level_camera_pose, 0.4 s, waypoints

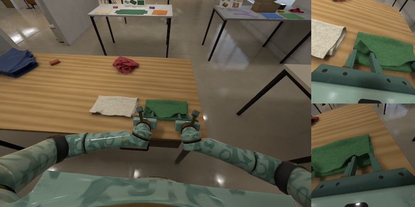R 156 545 323, 7 54 84, 100 0 -9, 38. L -42 544 340, 9 53 84, 100 -1 -10, 38. Base. Camera 1422, 0 80 60, 100 0 0
R539636331507554584600500491038 L490636335509553584600499490038 B500500500

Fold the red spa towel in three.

R540635326508562578600500490038 L487634331508562578600500490038
